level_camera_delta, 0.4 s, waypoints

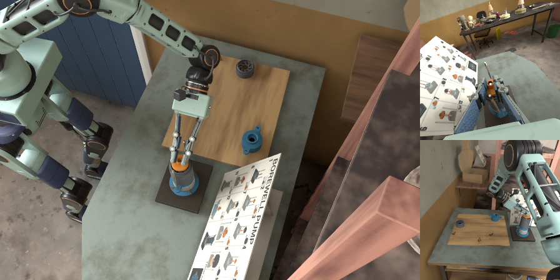R -104 1049 474, -25 52 -82, -95 1 30, 18. Base. Camera 2054, -2 89 45, 100 2 0

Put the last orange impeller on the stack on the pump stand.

R500516500500500500494 B500500500
